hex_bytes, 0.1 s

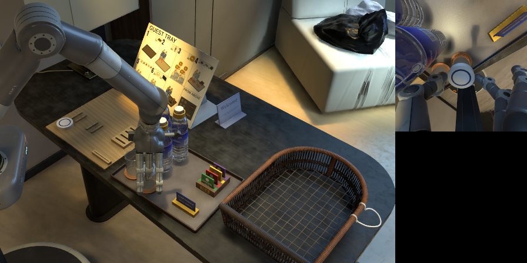R -150 1066 1034, -11 99 -2, 16 0 -99, 61, tips 0 -43 176, 30 113 166, 0 41 178, -30 115 165. Base. Camera 1934, 1 66 75, 100 -2 0

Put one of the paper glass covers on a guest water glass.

7FF8007F38008008008E18007EB800800800800800811800800800800800800800
